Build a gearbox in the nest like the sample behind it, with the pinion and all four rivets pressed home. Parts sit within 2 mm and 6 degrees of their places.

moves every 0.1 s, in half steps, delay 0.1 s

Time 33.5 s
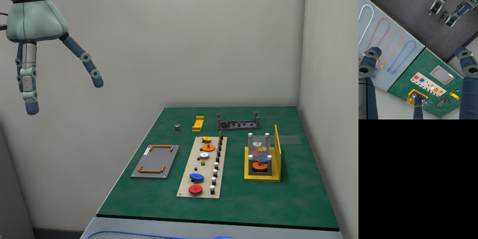C522 R440539393501600500503500600142t500418647i571541647m429541647e363444420

hold
B501501500
B503504500
B506508500
B509513500
B511517500
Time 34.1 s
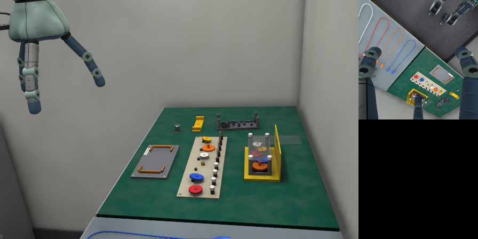C522 R441539395501600500503500600142t500418647i571541647m429541647e366444423

B514520500
B517523500
B519527500
B520529500
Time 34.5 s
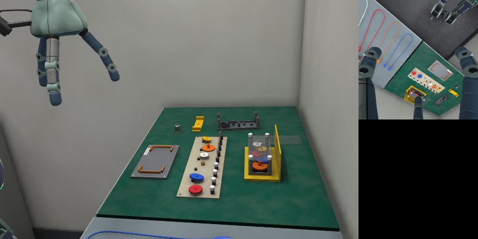C522 R448539404501600500503500600142t500418647i571541647m429541647e373444433

B523532501
B524534501
B525535500
B526537500
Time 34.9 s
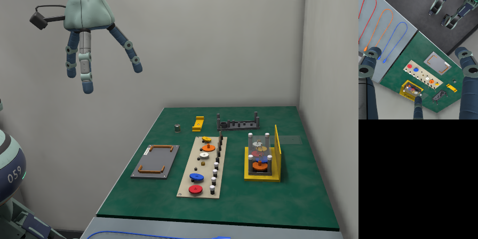C522 R459539419501600500503500600142t500418647i571541647m429541647e384443448

B527538500
B527538500
B527538500
B526537500
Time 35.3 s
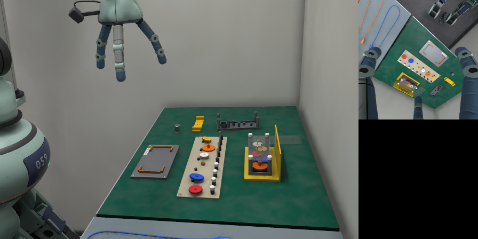C522 R471539435501600500503500600142t500418647i571541647m429541647e396444464

B525536501
B524534501
B523533500
B522530500
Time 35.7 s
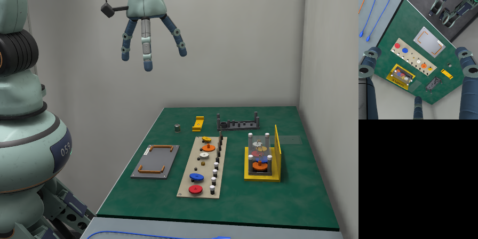C522 R483539450501600500503500600142t500418647i571541647m429541647e407444479

B520528500
B518525500
B515522500
B513518500
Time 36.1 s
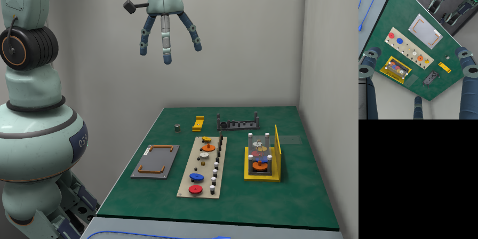C522 R492539462501600500503500600142t500418647i571541647m429541647e416444490

B510514500
B507510500
B504506500
hold
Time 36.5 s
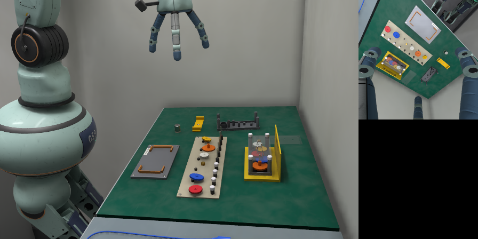C522 R496539468500600500503500600142t500418647i571541647m429541647e419444495

hold
hold
hold
hold
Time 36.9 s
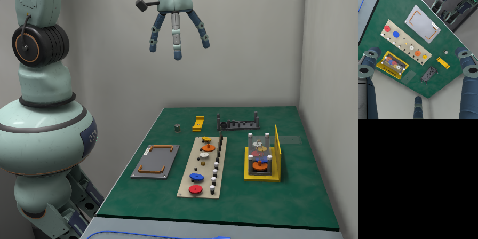C522 R496539467501600500503500600142t500418647i571541647m429541647e419444495

hold
hold
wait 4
R502502502t500501500i499500500m501500500
R507512507500502500500t500512500i490494500m510494500
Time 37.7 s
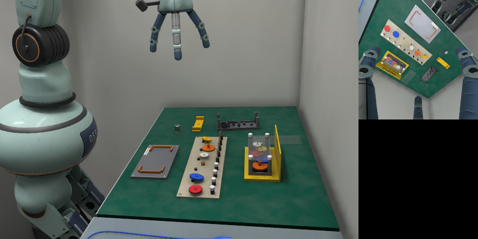C522 R496539468501600500503500600142t500418647i571541647m429541647e419444495

R514522515500504500500
R520528522500504500500t500510499i491495499m509495499
R524532527500504500500t500507499i491495499m509495499
R523532529500504500500t500506500i490495500m510495500
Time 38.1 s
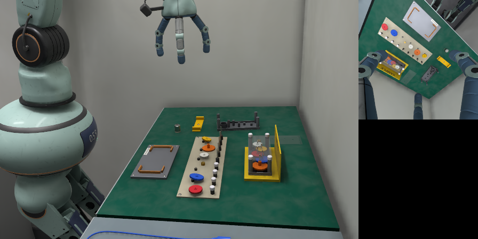C522 R499544471500600500505500600121t500431647i559534647m441534647e424445494

R521532528500504498500t500505500i490494500m510494500
R522532526500504498500t500506500i489494500m511494500
R524532527t500507500i490494500m510494500
R524530527500502500500t500508500i490494500m510494500
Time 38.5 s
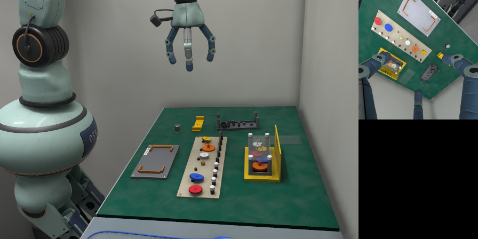C522 R504551478501600500508500600097t500439646i547527647m453527647e430447494

R521532528500504500500t500508500i490494496m510494496
R521532528t500509500i490494492m510494492
R522532526500502500500t500509500i488493487m512493487
R524532527500504500500t500510498i490494490m510494490
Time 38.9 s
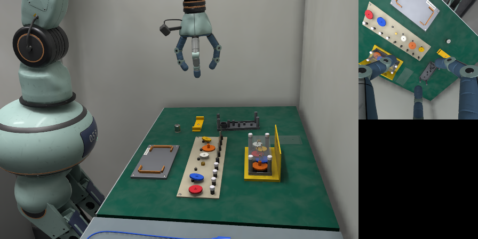C522 R509558484500600500510500599069t500449647i534519641m466519641e436450495

R524532527t500512493i490494494m510494494
R524532527500502498500t500512490i491495498m509495498
R522534526500502498500t500512489i495497499m505497499
R522534526500504500500t500510493i495497500m505497500
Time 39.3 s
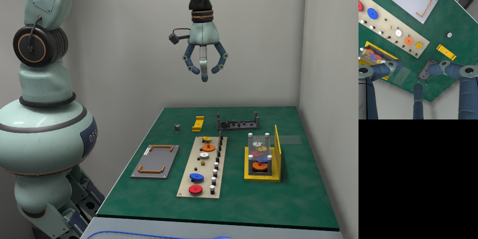C522 R514565490501600499513501599041t500464638i522513633m478513633e443454496

R522532526t500508496i496497500m504497500
R522532526500502500500t500506499i496498500m504498500
R522532524500504498500t500505500
R522532524t500505500
